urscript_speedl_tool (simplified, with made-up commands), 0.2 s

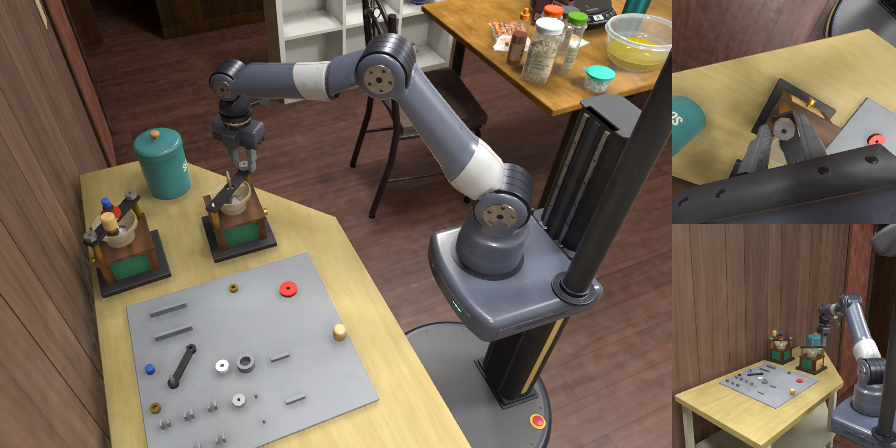R -225 803 992, -1 100 1, 92 1 -38, 34. Base. Camera 977, 0 71 70, 100 1 0

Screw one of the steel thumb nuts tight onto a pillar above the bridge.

speedl(in_tool([0.002, -0.001, 0.000, 0.00, -0.01, -2.12]), a=5)
rq_move(175)
set_base([0.000, 0.000, 0.00])
